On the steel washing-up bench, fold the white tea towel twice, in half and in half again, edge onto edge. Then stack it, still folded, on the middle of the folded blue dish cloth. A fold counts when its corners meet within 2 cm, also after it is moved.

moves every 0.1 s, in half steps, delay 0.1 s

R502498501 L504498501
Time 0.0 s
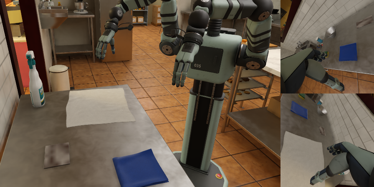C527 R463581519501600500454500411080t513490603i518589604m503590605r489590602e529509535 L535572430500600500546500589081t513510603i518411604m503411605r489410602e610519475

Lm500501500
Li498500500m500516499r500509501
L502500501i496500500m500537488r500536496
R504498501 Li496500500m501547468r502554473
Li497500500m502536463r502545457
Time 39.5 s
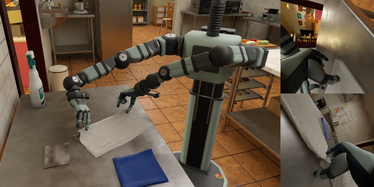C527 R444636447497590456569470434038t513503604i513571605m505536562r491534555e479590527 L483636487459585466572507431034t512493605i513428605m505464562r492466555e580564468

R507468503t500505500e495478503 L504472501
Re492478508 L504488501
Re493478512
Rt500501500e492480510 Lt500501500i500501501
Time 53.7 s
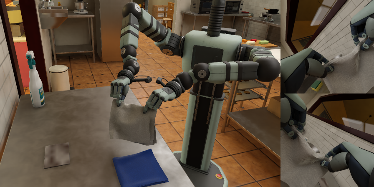C527 R484599427494576435468437429000t512532604i514545604m505538553r491536547e490534531 L508599417442572462532563571000t514466603i514453604m505462553r492464547e614566444

R510500393486476503500 L519498415487476505500
R509506397484474504500 L516504418484474504500
R507510406484474504500 L513508423484474504500
R506512419486482503500 L511512432488484503500
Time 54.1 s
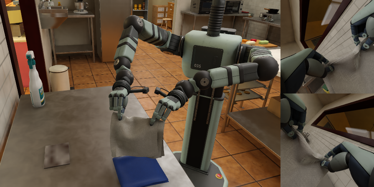C527 R487598404504569428483429431000t512532604i514545604m505538553r491536547e493548515 L512598397449566444517571568000t514465603i514453604m505462553r492464547e611566445

R507514431 L511512440492494502500
R508514447494500501500 L513512452494498501500
R509516459 L512514462
R505514470496500501500 L506514472498500500500
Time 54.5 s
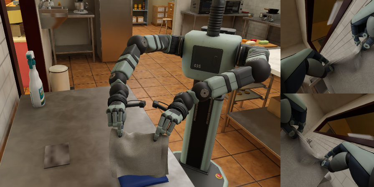C527 R488602387509565424490425435000t512532604i514544604m505538553r491536547e499566503 L514601383453561436510576565000t514465603i514453604m505462553r492464547e607569446

R502512483496500501500 L504514481498500500500
R503506495 L502508491
L502500500498500500500
hold
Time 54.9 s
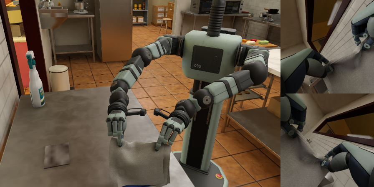C527 R488605382509563423491424436000t512532604i514544604m505538553r491536547e504577499 L514605378453560436510576564000t514465603i514453604m505462553r492464547e605571447

hold
L503498503
hold
R502498508
